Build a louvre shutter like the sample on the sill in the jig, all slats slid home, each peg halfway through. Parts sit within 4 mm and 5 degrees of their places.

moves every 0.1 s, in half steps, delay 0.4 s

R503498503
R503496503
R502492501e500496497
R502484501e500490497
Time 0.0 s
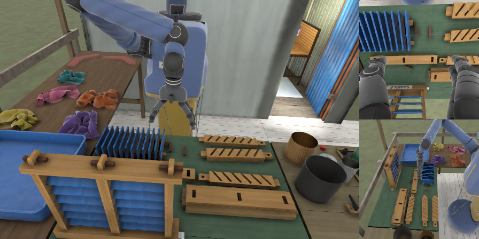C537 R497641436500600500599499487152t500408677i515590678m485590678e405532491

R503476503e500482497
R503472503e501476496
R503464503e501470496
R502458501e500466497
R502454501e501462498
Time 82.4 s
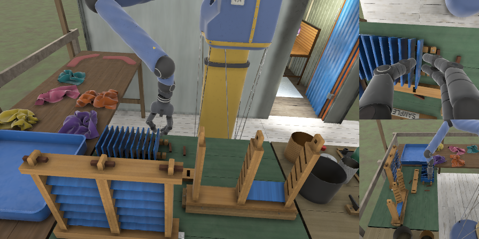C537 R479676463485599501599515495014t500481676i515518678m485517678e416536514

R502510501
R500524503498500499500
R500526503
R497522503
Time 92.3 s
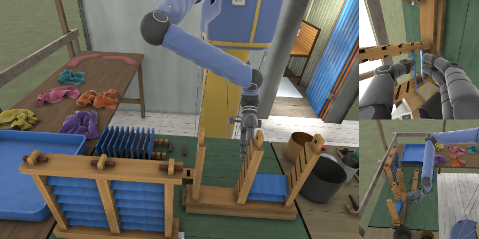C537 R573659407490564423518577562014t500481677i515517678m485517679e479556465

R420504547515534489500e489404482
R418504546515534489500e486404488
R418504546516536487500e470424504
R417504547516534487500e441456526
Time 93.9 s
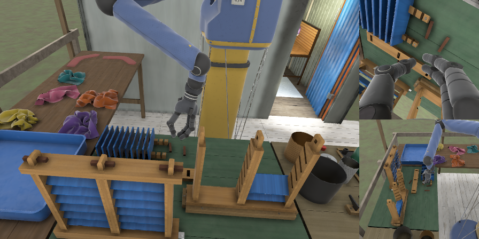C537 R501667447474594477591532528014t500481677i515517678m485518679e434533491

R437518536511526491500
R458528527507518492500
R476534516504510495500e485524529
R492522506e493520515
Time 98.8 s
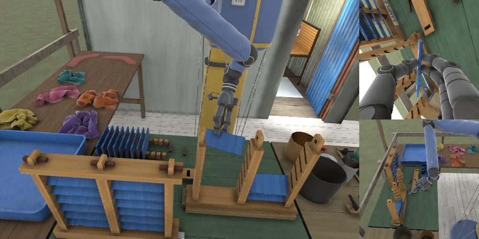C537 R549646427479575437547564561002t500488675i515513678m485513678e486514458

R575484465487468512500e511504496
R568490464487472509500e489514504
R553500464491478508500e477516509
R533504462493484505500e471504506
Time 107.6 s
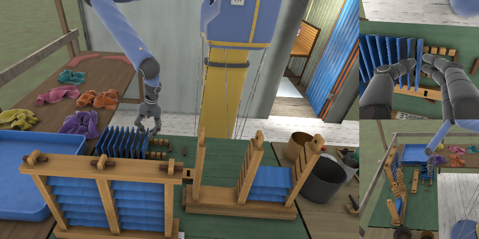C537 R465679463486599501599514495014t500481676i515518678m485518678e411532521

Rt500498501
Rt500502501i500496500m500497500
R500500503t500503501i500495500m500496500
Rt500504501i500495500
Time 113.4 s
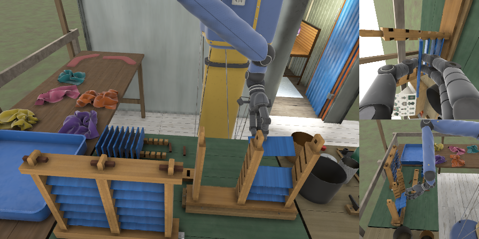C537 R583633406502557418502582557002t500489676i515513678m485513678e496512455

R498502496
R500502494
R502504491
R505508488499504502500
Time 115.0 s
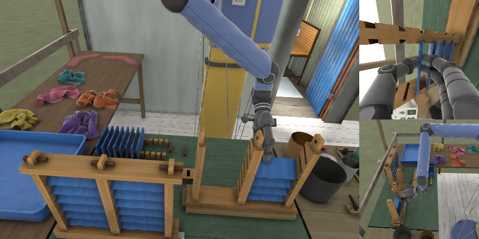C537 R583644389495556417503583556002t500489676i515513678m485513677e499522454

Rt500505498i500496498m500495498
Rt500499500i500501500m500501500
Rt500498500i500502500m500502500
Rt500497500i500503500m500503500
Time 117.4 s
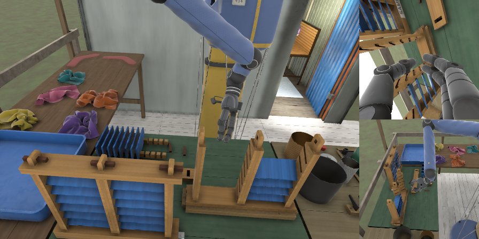C537 R546646420477573436545567559014t500481676i515517678m485517678e483516459

R410520549513532485500e399506568
R410522549513530485500
R414520547515530486500
R421518543513528488500
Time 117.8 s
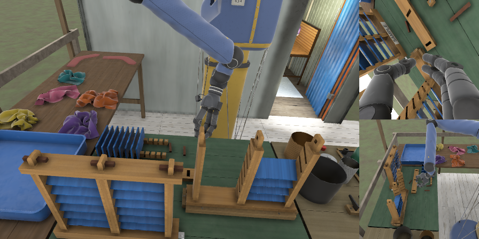C537 R526651430471582450565555552014t500481676i515517678m485517678e464518468

R418520543512528486500e409522587
R413520546512530486500e409524596
R408520548513532485500e416514597
R408518548513532485500
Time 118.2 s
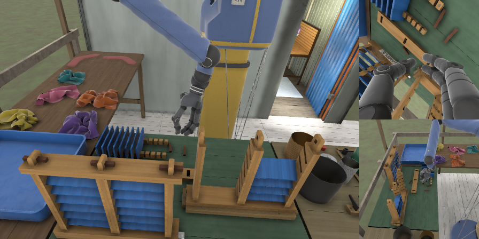C537 R506657440471589465582542540014t500481676i515517678m485517678e443519482

R407520549513532485500
R410520549513530485500
R418524543512528486500
R429528536509524489500e469510560
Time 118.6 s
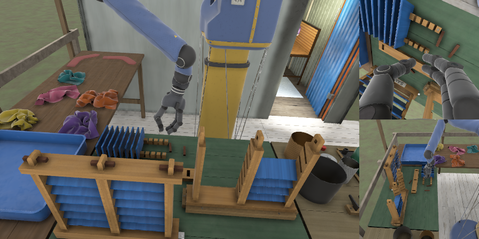C537 R486662450474595480592530523014t500481676i515517678m485517678e425522500

R450534528508518494500
R470538516504510495500
R488528508503504497500
hold
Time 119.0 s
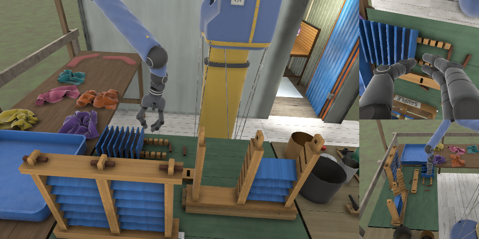C537 R467667460482598495598518504014t500481676i515517678m485517678e411525520

hold
hold
hold
hold
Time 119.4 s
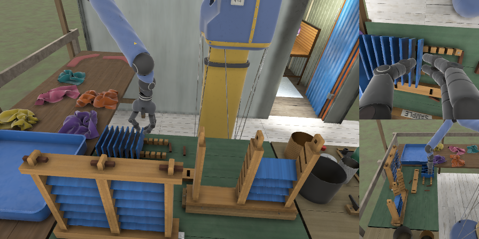C537 R458675464486599501599514495014t500481676i515517678m485517678e409528525

R503496500
hold
R503496500
hold
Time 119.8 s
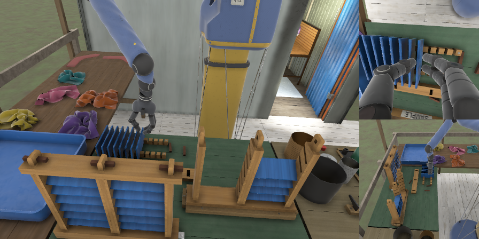C537 R458675464486599501599514495014t500481676i515517678m485517678e409528525

hold
R500510503499502502500
R500524503
R500528503
R500524503
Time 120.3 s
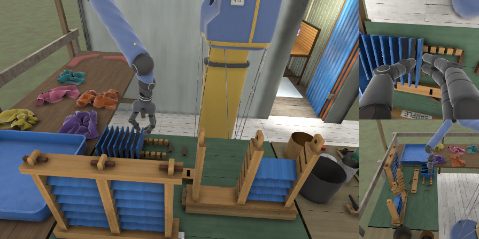C537 R459675464486599501599514495014t500481676i515517678m485517678e409528525

R500518503
R500514503
R499506504t500499501
hold
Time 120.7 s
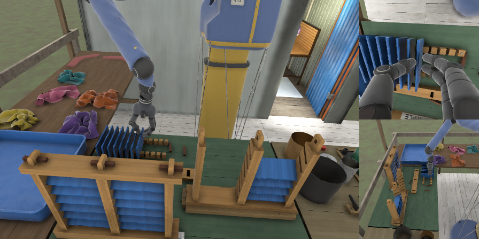C537 R458680464485599501599515495014t500481676i515517678m485517678e410530524

Rt500501501i500496500m500497500
Rt500503501i500495500m500496500
Rm500496500
R502498501t500503501i500499500m500496500
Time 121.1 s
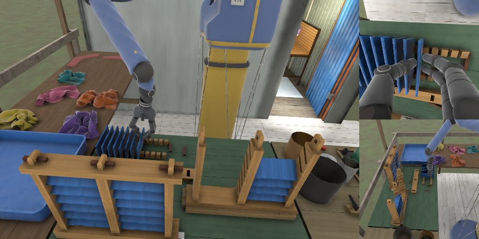C537 R458683464485599500599515495011t500484675i515517678m485517678e410532523

Rt500500499i500499500m500499500
Rt500508496i500493497m500494497
Rt500516492i500486494m500488495
Rt500521489i500483492m500484493
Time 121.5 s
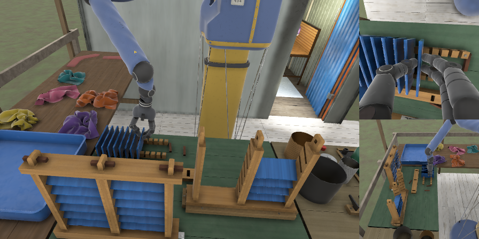C537 R458683464485599500599515495006t500486676i515514678m485515678e410532523

R503492503t500520490e499496502
R503472503e496484505
R504450501500500500500
R510426501
R521410500499498502500
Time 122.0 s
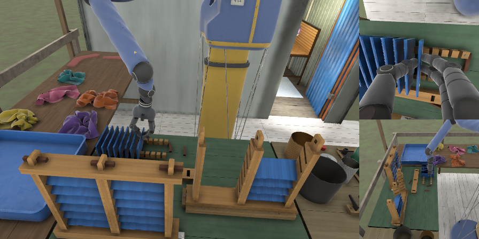C537 R458683464485599500599515495003t500488676i515513678m485513677e410532523

R543410490496490505500e502464491
R564422478493482508500
R583440468492476512500
R592458463490470515500
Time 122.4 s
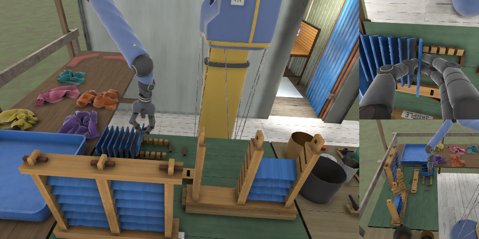C537 R459674464486599500599514495002t500488675i515513677m485513677e408527526

R595466460487468515500e552486415
R595466463487468515500e559484413
R594464465487468515500e562488416
R593466466487468515500e565494419
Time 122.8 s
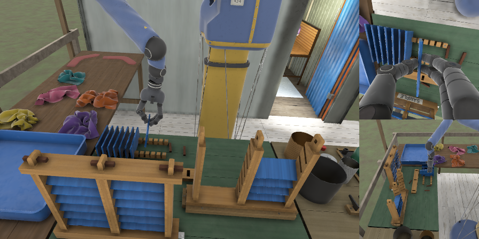C537 R471658460482598493598519506002t500488675i515513677m485513677e412521520

R591464465485468514500e568488421
R593468466485468514500e573486425
R592466463485468514500
R594466465485468514500
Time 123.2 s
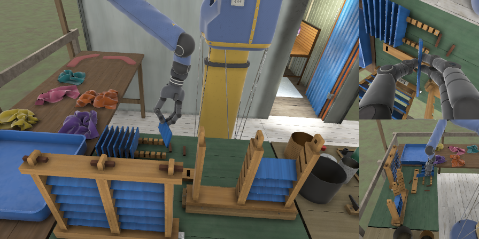C537 R491651451474594478591531526002t500489675i515513677m485513677e425517501

R591466465487468515500
R592466463485468514500e585486439
R590466464485470514500
R587466467485470514500e586474450
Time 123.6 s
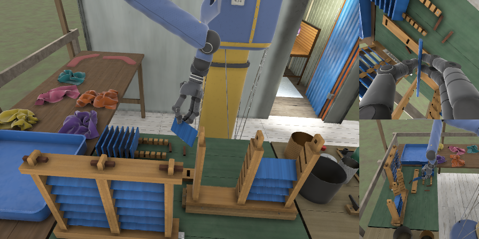C537 R510644442472588462579543543002t500489675i515513677m485513677e442514483

R587468467487470512500e596454453
R587468467487468512500e589464461
R588466465487468515500e560498473
R588466465485468514500e548514478
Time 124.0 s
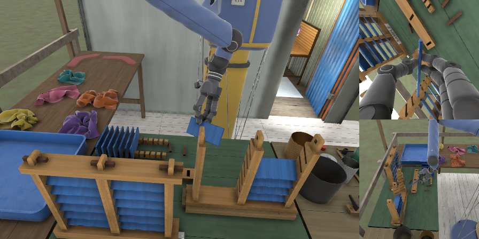C537 R530637434474581447562556555002t500489675i515513677m485513677e462510469

R588468465485468514500e545506481
R591466465485468514500e546496484
R591468465485468514500t500518492m500484493e536494489
R590468464487468512500e525496493
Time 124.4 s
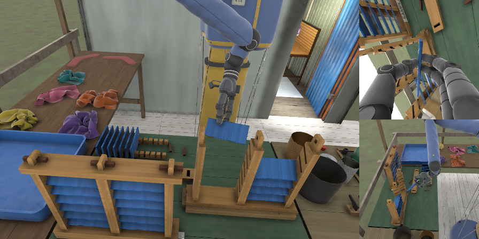C537 R549630426481572434542567561002t500489675i515513677m485513677e482504460

R577474463488472511500e507498498
R561486463489476509500
R540500463493484505500
R523508464496490502500
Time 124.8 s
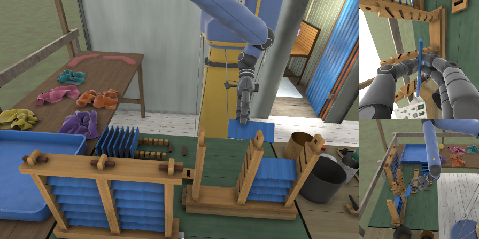C537 R568623417491564424519576561002t500489675i515513677m485513677e495503456

R510508479
R502502494
hold
hold
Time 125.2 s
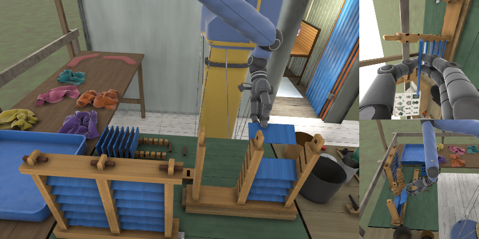C537 R582620408499558418504582558002t500489675i515513677m485513677e499503455

hold
R505498504
R504500501498500499500
R505504494498500496500
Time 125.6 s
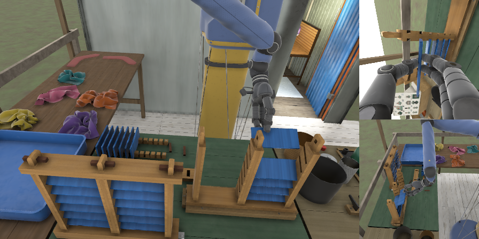C537 R583622405501557418502582557002t500489675i515513677m485513677e496504455

R506506490500500494500
R504506490
R501504493
R500502494
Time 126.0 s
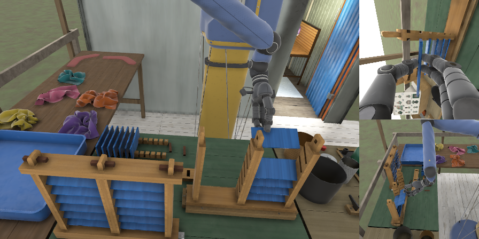C537 R583622405501557418503582557002t500489675i515513677m485513677e496505455

R500502494
R501504493
R502506491
R505508488500504503500
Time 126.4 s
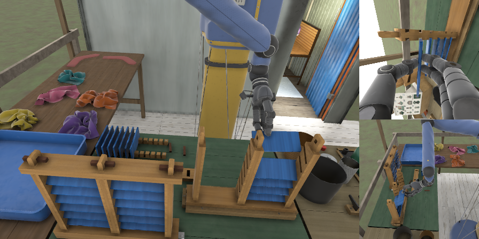C537 R583624402502557418505582557002t500489675i515513677m485513677e494506456

R507510482500506503500
R510514477500506503500e528512489
R506518471500504503500m500483492e519510493
R502522470e510508495
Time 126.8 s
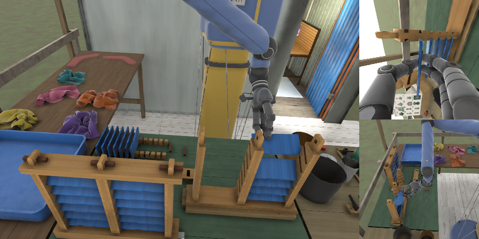C537 R583626400502557418504582557002t500489675i515513677m485513677e493506456

R499520470e498508499
R501514477e497506500
R500508487
hold
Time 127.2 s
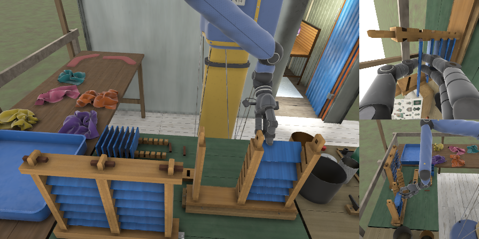C537 R584629394498557418505582557002t500489675i515513677m485513677e498509454

R502498501
hold
hold
Rt500511495i500490496m500489495
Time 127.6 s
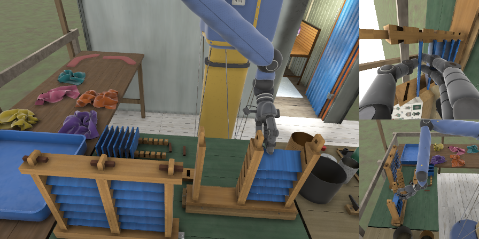C537 R583633388498557418505582557002t500489675i515513677m485513677e499511454

Rt500502499i500498499m500498499
Rt500499500i500501500m500501500
Rt500498500i500503500m500502500
Rt500498500m500502500
Rm500502500
Rt500499500i500501500
Rt500498500
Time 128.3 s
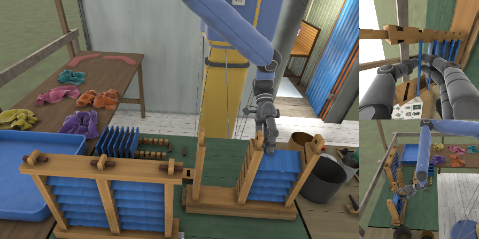C537 R583633388498557418505582557004t500487676i515514678m485514678e499510454

R504492511t500497500
R505478531t500497500
R498468551500502500500t500498501i500501500
R485468566501508498500t500498501e492502503
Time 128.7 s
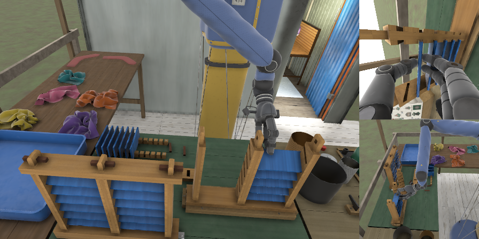C537 R583633388498557418505582557009t500485676i515516678m485517678e498510454

R465480571505514494500e485506503
R442498564508522491500e471514509
R422518554512528489500e460522510
R413528549512532489500e465510512
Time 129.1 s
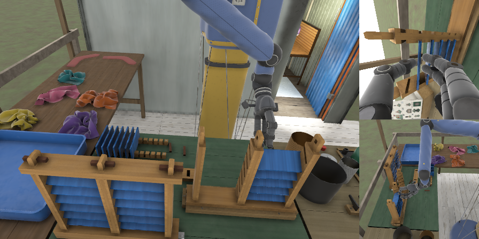C537 R582629396498557418506582557012t500482676i515517678m485517678e497510455

R413530546513532488500e479478509
R413528546513532488500e467480514
R413526546513532488500
R411528548515532489500
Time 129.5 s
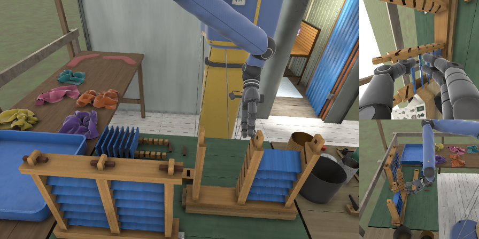C537 R568630408490564423522577561013t500481676i515517678m485517678e490512456

R408530548515532489500
R411530545513530488500e418514540
R413528546513530488500e415510546
R415526546513530488500e413512552
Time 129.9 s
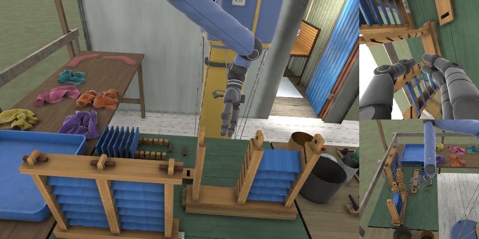C537 R548637418480572433543568560014t500481676i515517678m485517678e482510460

R413528546513530488500e409518556
R413528546513530488500e408518563
R414528545513528488500e407520571
R418526543513526488500e405532576
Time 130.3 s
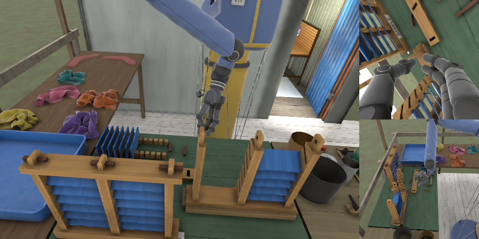C537 R528644428474580446562557555014t500481676i515517678m485517678e465512467

R418524543512528486500e407530583
R415526543512528486500e415518583
R412526543513528488500
R414528545513530488500
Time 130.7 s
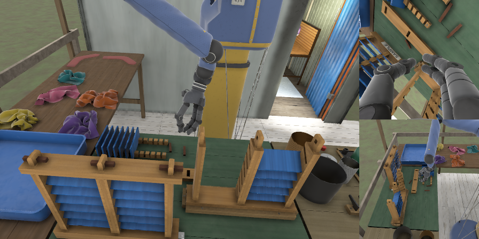C537 R508651437472587460577546545014t500481676i515517678m485517678e446516480

R413528546512530486500
R410528546512528486500e434512591
R408526545512528486500e443506588
R411526545512530486500
